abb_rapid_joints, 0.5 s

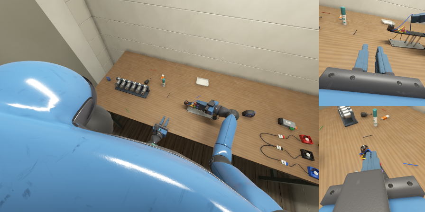R joints 2 17 74 68 -79 -90, 592 -31 959, 24 90 -36, 97 -22 8, 1. L joints -50 -33 105 -92 -51 -75, 378 129 914, 98 3 -17, 3 -100 0, 20. Torso joints 746. Base. Camera 88 31 1654, 43 23 -87, 47 -88 0
T_ROB_R: MoveAbsJ [2.1,17.0,73.7,68.1,-78.6,-89.5], vmax, fine, tool0;
T_ROB_R: g_MoveTo 0.9;
T_ROB_L: MoveAbsJ [-50.1,-33.4,105.4,-91.8,-50.9,-74.8], vmax, fine, tool0;
T_ROB_L: g_MoveTo 20.3;
Set_torso [745.6];
Set_base [0.0,0.0,0.0];

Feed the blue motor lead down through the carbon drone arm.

T_ROB_R: MoveAbsJ [3.9,16.8,66.6,79.2,-77.7,-102.8], vmax, fine, tool0;
T_ROB_R: g_MoveTo 0.0;
T_ROB_L: MoveAbsJ [-50.0,-33.4,105.4,-91.8,-50.8,-74.8], vmax, fine, tool0;
Set_base [0.1,0.1,0.0];
